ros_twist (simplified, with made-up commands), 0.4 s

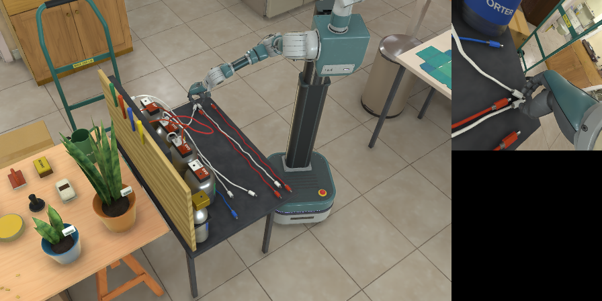R -151 -579 741, -8 3 -100, -28 -96 -1, 22, tips 15 28 124, 24 65 126, 6 66 125, -10 40 66, -22 39 59. Base. Camera 1501 -564 2334, -64 5 -77, 7 100 1

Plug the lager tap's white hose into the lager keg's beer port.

twist: {linear: {x: 0.015, y: -0.015, z: -0.002}, angular: {x: 0.00, y: 0.00, z: 0.02}}
gripper: {position: 0.009}
thumb: {thumb_x: 0.002, thumb_y: 0.009, thumb_z: -0.002}
index: {index_x: -0.001, index_y: -0.005, index_z: -0.001}
middle: {middle_x: 0.000, middle_y: -0.006, middle_z: -0.003}
ring: {ring_x: 0.000, ring_y: 0.001, ring_z: -0.003}
little: {little_x: 0.000, little_y: 0.000, little_z: 0.000}
cmd_vel: {linear: {x: 0.000, y: 0.000}, angular: {z: 0.000}}
